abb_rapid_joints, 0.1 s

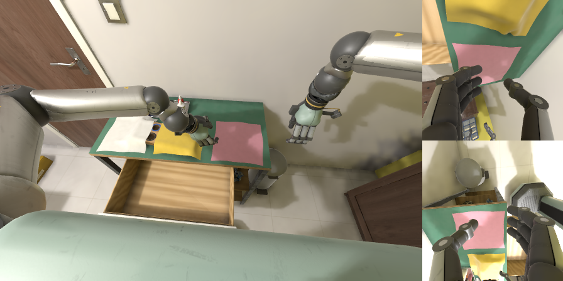R joints 114 46 -120 106 -74 12 -33, 518 -277 999, -1 0 -100, -100 1 1, 53, tips 0 -36 145, 23 34 146, 0 34 146, -23 34 146. L joints 79 43 -94 120 -50 -29 -21, 527 44 945, 42 -40 -82, 91 16 39, 40, tips 0 30 145, 23 -28 147, 0 -28 147, -23 -28 147. Torso joints 774. Base. Head 5 56. Camera 126 6 1489, 55 5 -83, 9 -100 0
T_ROB_R: MoveAbsJ [113.7,46.2,-119.8,105.7,-74.0,12.4,-32.7], vmax, fine, tool0;
T_ROB_R: g_MoveTo 52.7;
T_ROB_R: Set_thumb [0.0,-36.0,144.6];
T_ROB_R: Set_index [23.0,34.4,146.4];
T_ROB_R: Set_middle [0.0,34.4,146.4];
T_ROB_R: Set_ring [-23.0,34.5,146.4];
T_ROB_L: MoveAbsJ [79.3,42.8,-94.2,119.9,-50.1,-29.5,-21.3], vmax, fine, tool0;
T_ROB_L: g_MoveTo 39.7;
T_ROB_L: Set_thumb [0.0,29.9,145.1];
T_ROB_L: Set_index [23.0,-27.5,146.7];
T_ROB_L: Set_middle [0.0,-27.5,146.8];
T_ROB_L: Set_ring [-23.0,-27.7,146.8];
Set_torso [774.4];
Set_base [0.0,0.0,0.0];
Set_head [5.1,56.0];

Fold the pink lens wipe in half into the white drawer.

T_ROB_R: MoveAbsJ [111.5,43.8,-119.7,103.5,-72.6,11.7,-32.2], vmax, fine, tool0;
T_ROB_R: g_MoveTo 46.7;
T_ROB_R: Set_thumb [0.0,-31.0,144.6];
T_ROB_R: Set_index [23.0,31.4,146.4];
T_ROB_R: Set_middle [0.0,31.4,146.4];
T_ROB_R: Set_ring [-23.0,31.4,146.4];
T_ROB_L: MoveAbsJ [80.8,38.8,-94.2,115.5,-54.7,-26.1,-19.2], vmax, fine, tool0;
T_ROB_L: g_MoveTo 40.0;
T_ROB_L: Set_thumb [0.0,30.0,145.0];
T_ROB_L: Set_middle [0.0,-27.6,146.7];
T_ROB_L: Set_ring [-23.0,-27.3,146.7];
Set_base [0.0,0.1,0.0];
